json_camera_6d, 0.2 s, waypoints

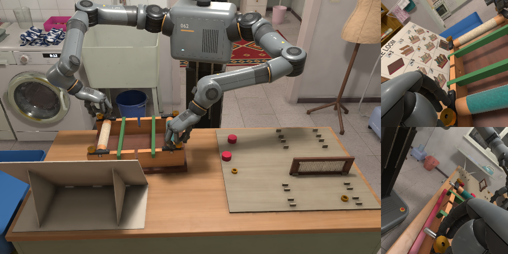R -372 -55 1256, 4 80 60, 100 -7 3, 34, tips 16 22 123, 26 72 124, 6 72 125, -13 41 66. L -43 53 1115, -4 81 58, 88 -25 40, 33, tips 16 -22 123, 26 -72 125, 6 -72 124, -13 -40 65. Base. Camera 839, 1 -80 -60
{"right": {"position": [-0.372, -0.055, 1.256], "rotation": [-0.062, -0.599, 0.798, 0.997, -0.067, 0.027], "gripper": 0.034, "thumb": [0.016, 0.022, 0.123], "index": [0.026, 0.072, 0.124], "middle": [0.006, 0.072, 0.125], "ring": [-0.013, 0.041, 0.066]}, "left": {"position": [-0.043, 0.053, 1.115], "rotation": [-0.470, -0.530, 0.706, 0.882, -0.246, 0.402], "gripper": 0.033, "thumb": [0.016, -0.022, 0.123], "index": [0.026, -0.072, 0.125], "middle": [0.006, -0.072, 0.124], "ring": [-0.013, -0.040, 0.065]}, "base": [0.000, 0.000, 0.000]}

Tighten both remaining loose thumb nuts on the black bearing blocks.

{"right": {"position": [-0.374, -0.054, 1.254], "rotation": [-0.577, -0.498, 0.647, 0.817, -0.372, 0.441], "gripper": 0.034, "thumb": [0.017, 0.022, 0.123], "index": [0.026, 0.071, 0.124], "middle": [0.006, 0.073, 0.125], "ring": [-0.013, 0.041, 0.066]}, "left": {"position": [-0.043, 0.054, 1.114], "rotation": [-0.959, -0.172, 0.223, 0.282, -0.541, 0.792], "gripper": 0.034, "thumb": [0.017, -0.022, 0.123], "index": [0.025, -0.072, 0.125], "middle": [0.006, -0.071, 0.125], "ring": [-0.013, -0.040, 0.066]}, "base": [0.000, 0.000, 0.001]}
